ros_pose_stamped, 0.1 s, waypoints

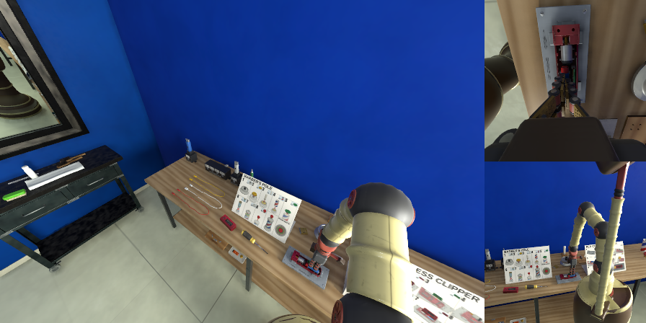R 377 -256 59, -1 1 -100, 72 -70 -1, 0. Base. Camera 62 174 1014, 80 -13 -59, -16 -99 0
pose: {position: {x: 0.3772, y: -0.2556, z: 0.0590}, orientation: {x: -0.921, y: -0.389, z: 0.001, w: 0.005}}
gripper: {position: 0.0000}
base: {forward: 0.0000, left: 0.0000, turn_left: 0.000}

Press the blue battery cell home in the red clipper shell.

pose: {position: {x: 0.3800, y: -0.2610, z: 0.0980}, orientation: {x: -0.921, y: -0.390, z: 0.001, w: 0.003}}
gripper: {position: 0.0240}
base: {forward: 0.0003, left: 0.0003, turn_left: 0.000}
